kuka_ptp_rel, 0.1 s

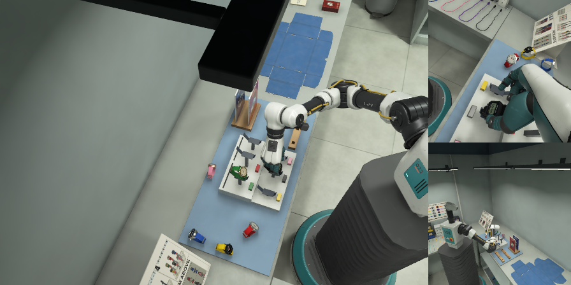R joints 4 51 123 83 -85 -19, 364 -268 166, -20 11 -97, 58 81 -3, 33, tips 15 14 124, 15 80 125, 6 43 74, -10 40 66, -21 40 59. Torso joints 450. Base. Camera 667 263 1397, -6 -49 -87, -97 24 -7

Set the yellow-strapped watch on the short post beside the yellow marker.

PTP_REL {A1 3.12, A2 -6.37, A3 -0.70, A4 -4.49, A5 -5.05, A6 -0.30}
GRIP(32.7)
